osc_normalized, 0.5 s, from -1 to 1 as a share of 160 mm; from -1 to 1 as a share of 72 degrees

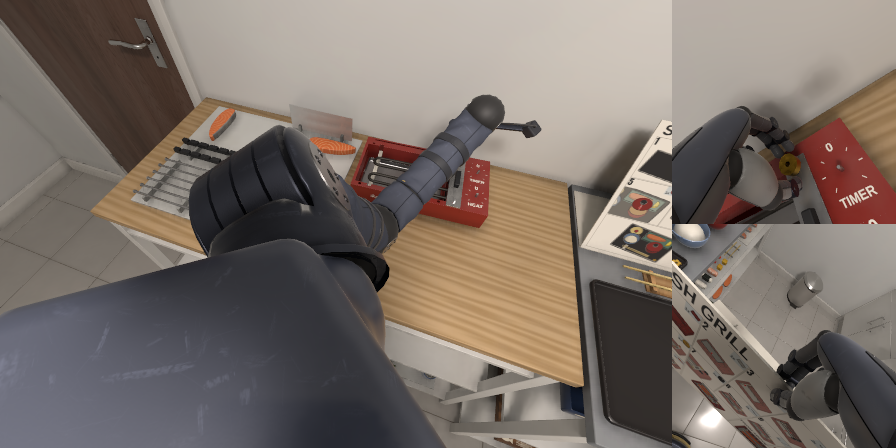R 416 -375 334, -16 14 -98, 73 -65 -21, 0, tips 16 39 124, 21 54 125, 5 50 126, -13 46 121, -27 50 109. L 566 535 86, 1 -1 -100, -56 -83 0, 30, tips 15 -24 125, 24 -69 125, 6 -69 125, -10 -41 61, -21 -39 56. Base. Head 73 56. Camera 72 67 645, 17 53 -83, 95 -30 0

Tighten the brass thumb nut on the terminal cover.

[0.000, 0.000, 0.000, 0.000, 0.000, 0.000, 1.00, 0.000, 0.000, 0.000, 0.000, 0.000, 0.000, -0.004, 0.007, 0.004, 0.000, 0.000, 0.000, 0.000, 0.000, 0.000, -0.001, 0.001, 0.001, -0.004, -0.002, 0.733, 0.61, -0.001, -0.036, -0.001, 0.000, 0.027, 0.000, 0.000, 0.032, 0.000, 0.001, 0.009, 0.026, -0.003, -0.003, 0.014, 0.000, 0.000, 0.000, 0.000, 0.000]
